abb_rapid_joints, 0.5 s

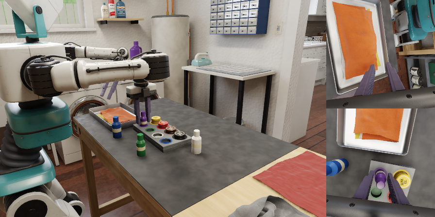R joints 93 28 -96 99 -88 84 -16, 450 -92 51, 0 1 -100, 100 -5 0, 40. L joints 94 39 -98 74 -60 109 -52, 420 236 108, -55 -11 -83, -83 4 55, 32. Torso joints 322. Base. Camera -97 -976 448, 57 76 -31, 79 -61 -3
T_ROB_R: MoveAbsJ [92.8,28.0,-96.5,99.2,-88.4,84.1,-16.0], vmax, fine, tool0;
T_ROB_R: g_MoveTo 40.3;
T_ROB_L: MoveAbsJ [94.1,38.5,-97.8,73.5,-59.9,109.1,-52.0], vmax, fine, tool0;
T_ROB_L: g_MoveTo 32.4;
Set_torso [321.6];
Set_base [0.0,0.0,0.0];

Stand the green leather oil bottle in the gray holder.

T_ROB_R: MoveAbsJ [96.4,27.7,-94.0,98.9,-84.8,88.2,-16.1], vmax, fine, tool0;
Set_base [0.2,0.0,0.0];
